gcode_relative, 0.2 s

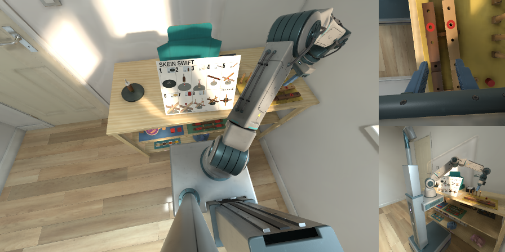R 434 -433 162, -1 25 -97, 100 6 0, 44. Base. Head -7 65. Camera -17 142 687, 41 -5 -91, -12 -99 0

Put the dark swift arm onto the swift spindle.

G91 G1 X-10.3 Y-24.4 Z-32.3 A-0.7 B-0.2 C0.7 S43.8
